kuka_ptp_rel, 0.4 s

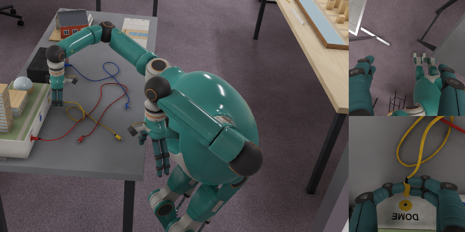R joints 108 99 -74 106 -76 89 146, 471 -390 914, -1 0 -100, 40 92 -1, 4, tips 0 -11 128, 12 10 130, -12 10 130. L joints 156 93 -86 113 -52 111 -32, 370 277 1121, 0 0 -100, 0 -100 0, 126, tips 0 75 145, 12 -74 147, -12 -74 147. Torso joints 373. Base. Camera 837 1115 1951, -44 -69 -58, -88 47 10

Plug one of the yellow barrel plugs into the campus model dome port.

R: PTP_REL {A1 1.26, A2 -0.03, A3 -1.50, A4 -0.62, A5 0.07, A6 -0.39, A7 -0.48}
R: GRIP(0.0)
